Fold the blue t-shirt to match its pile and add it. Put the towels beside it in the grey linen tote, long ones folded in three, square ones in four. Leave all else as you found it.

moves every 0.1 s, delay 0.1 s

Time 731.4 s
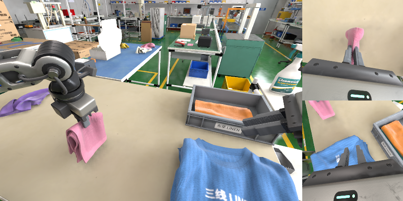C534 R555560304441569541555497584022e624544223 L447574322490597522585520451009e386530285 E520534

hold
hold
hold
L508494507501507501500
L515489514502513502500
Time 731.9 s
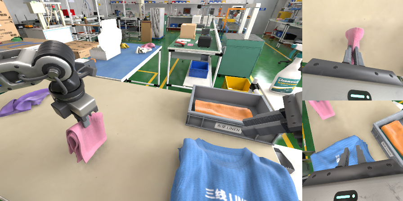C534 R555560305441569541555497584022e624544224 L449574323490597523583521448009e387530286 E520534

L519487517502516502500
L519487517502516502500
L518487517502516502500
L518486517502516502500
L518486516502516502500
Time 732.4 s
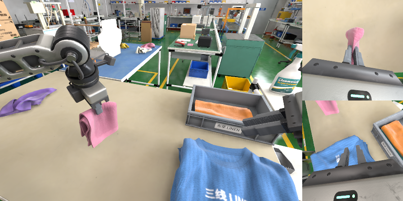C534 R555560304441569541555497584022e624544223 L458567332494596528564525428009e394527295 E520534

L520487516502516502500
L525490517503516502500
L531492518504516502500
L534493518505515501500e524492517
L534494518505515501500e523492515
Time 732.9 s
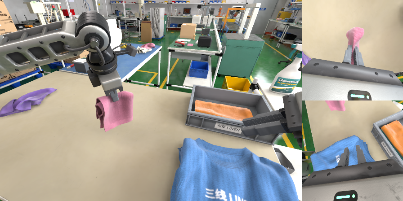C535 R555560304441569541555497584022e624544223 L473561342500594535541532414009e405524304 E520534

L533494518505515501500
L533493518504515501500
L534493518505516501500
L534493518505516501500
L534493517505515502500
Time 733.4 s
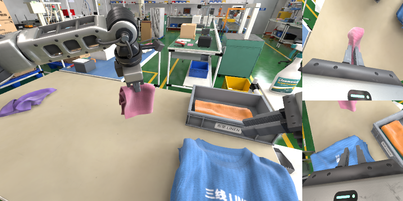C534 R555560304441569541555497584022e624544223 L490558351508591541515540409009e418522311 E520534

L534494517505515501500
L535496516506513500500
L537498515508510499500
L538499514509508499500
L539499513509508499500
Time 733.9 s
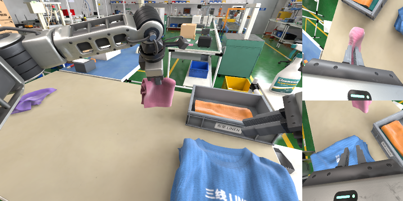C534 R555560304441569541555497584022e624544223 L510556360517586549497550414009e432522315 E520534

L538498513509509499500
L538499514509509499500
L538499514509508499500
L538499514508508499500
L538499514509509499500
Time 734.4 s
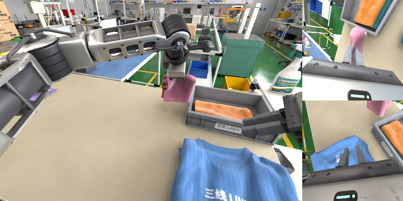C534 R555560304441569541555497584022e624544223 L530556367526577558485562423008e447523317 E520534

L538499514509508499500
L535501513509506498500
L531503513509504497500
L529505513509503497500
L529505513509503497500
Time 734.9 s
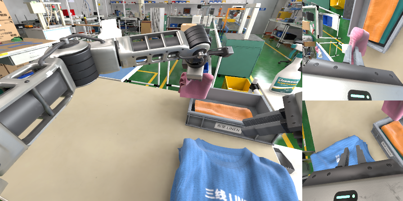C535 R555560304441569541555497584022e624544223 L548557374534567566480574435008e461525316 E520534

L529504513509502497500
L529505513509502497500
L529504513509502497500
L528506513508502497500
L521509512507502498500
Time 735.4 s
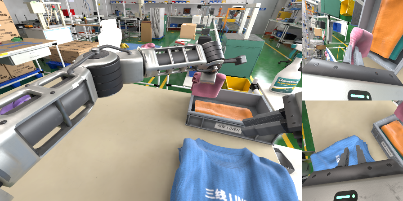C534 R555560304441569541555497584022e624544223 L564560381540555573482583447008e475530313 E520534

L513514511506501498500
L508517511505500498500
L508517511505500498500
L509516511505500498500
L509515510505500498500
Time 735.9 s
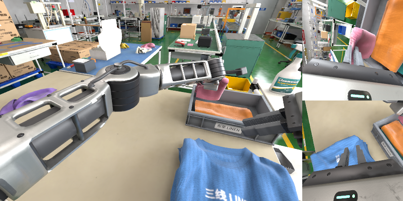C534 R555560304441569541555497584022e624544223 L569568387542547577484588455008e484537309 E520534

L505509506
L502503502
hold
hold
hold
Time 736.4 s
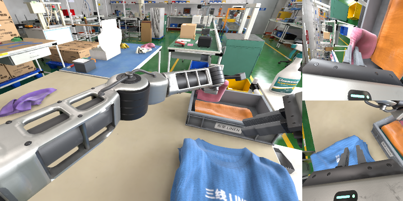C534 R555560304441569541555497584022e624544223 L571570388543545578484589457008e487539307 E520534

L499500501501499500500
hold
hold
hold
hold
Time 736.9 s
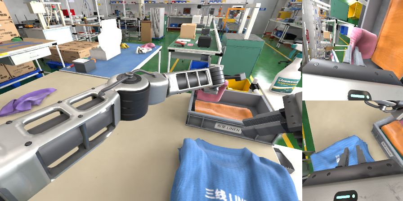C534 R555560304441569541555497584022e624544223 L571571389542545579485589457008e487539306 E520534

hold
hold
hold
hold
hold
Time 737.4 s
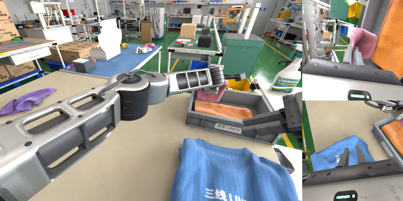C534 R555560304441569541555497584022e624544223 L571571389542545579485589457008e487539306 E520534

hold
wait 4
L503506500501500499500
L506513499502500499500
L504515496499500500500
L500513492494500502500
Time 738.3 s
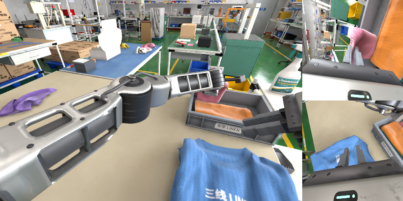C535 R555560304441569541555497584022e624544223 L572574388542544579485590458008e489541305 E520534

L496511491492500503500
L497511489491500503500
L497513488489500504500
L496514487488500504500
L495514486488500504500
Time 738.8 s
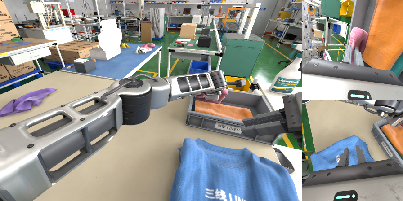C534 R555560304441569541555497584022e624544223 L571580383539559571480581444008e488541306 E520534

L494514486488500504500
L495514486488500505500
L495514487488500505500
L496513486488500504500
L495513486488500504500
